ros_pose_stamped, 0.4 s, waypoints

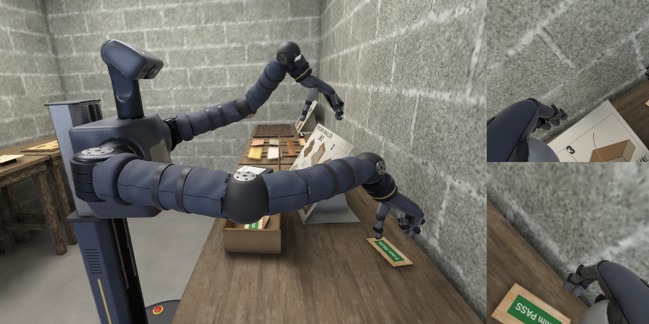R 764 -143 74, 0 0 -100, 99 16 0, 69, tips 15 5 125, 24 89 126, 6 89 126, -10 40 66, -21 40 59. L 622 106 345, 0 0 -100, -100 0 0, 96, tips 15 12 123, 21 -106 124, 4 -106 125, -13 -107 122, -28 -104 102. Base. Camera 410 -744 475, -5 95 -31, 100 4 -4
right_pose: {position: {x: 0.7641, y: -0.1431, z: 0.0735}, orientation: {x: -0.649, y: -0.761, z: -0.002, w: 0.000}}
right_gripper: {position: 0.0692}
right_thumb: {thumb_x: 0.0153, thumb_y: 0.0048, thumb_z: 0.1245}
right_index: {index_x: 0.0241, index_y: 0.0886, index_z: 0.1256}
right_middle: {middle_x: 0.0064, middle_y: 0.0895, middle_z: 0.1256}
right_ring: {ring_x: -0.0099, ring_y: 0.0404, ring_z: 0.0662}
right_little: {little_x: -0.0213, little_y: 0.0396, little_z: 0.0591}
left_pose: {position: {x: 0.6225, y: 0.1061, z: 0.3450}, orientation: {x: 0.707, y: -0.707, z: 0.000, w: 0.001}}
left_gripper: {position: 0.0960}
left_thumb: {thumb_x: 0.0151, thumb_y: 0.0120, thumb_z: 0.1231}
left_index: {index_x: 0.0211, index_y: -0.1056, index_z: 0.1242}
left_middle: {middle_x: 0.0040, middle_y: -0.1062, middle_z: 0.1253}
left_ring: {ring_x: -0.0125, ring_y: -0.1069, ring_z: 0.1215}
left_little: {little_x: -0.0281, little_y: -0.1044, little_z: 0.1022}
base: {forward: 0.0000, left: 0.0000, turn_left: 0.000}

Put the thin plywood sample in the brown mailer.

right_pose: {position: {x: 0.7649, y: -0.1426, z: 0.0229}, orientation: {x: -0.649, y: -0.761, z: -0.003, w: 0.000}}
right_gripper: {position: 0.0640}
right_thumb: {thumb_x: 0.0154, thumb_y: 0.0088, thumb_z: 0.1245}
right_index: {index_x: 0.0241, index_y: 0.0856, index_z: 0.1256}
right_middle: {middle_x: 0.0064, middle_y: 0.0855, middle_z: 0.1256}
right_ring: {ring_x: -0.0099, ring_y: 0.0405, ring_z: 0.0662}
right_little: {little_x: -0.0211, little_y: 0.0396, little_z: 0.0591}
left_pose: {position: {x: 0.6225, y: 0.1060, z: 0.3450}, orientation: {x: 0.707, y: -0.707, z: 0.000, w: 0.001}}
